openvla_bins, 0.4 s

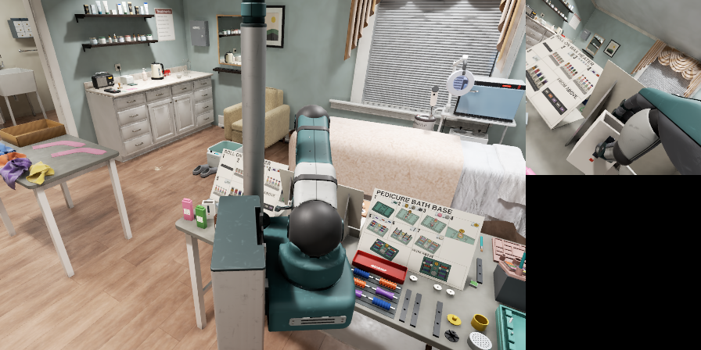R 136 140 1341, -6 57 82, 20 -79 57, 34, tips 16 22 124, 21 71 125, 4 71 125. Base. Camera 958, 1 -89 -46

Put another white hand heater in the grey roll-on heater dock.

129 129 128 128 128 128 52 128 128 128 128 128 128 128 128 128 40 137 86
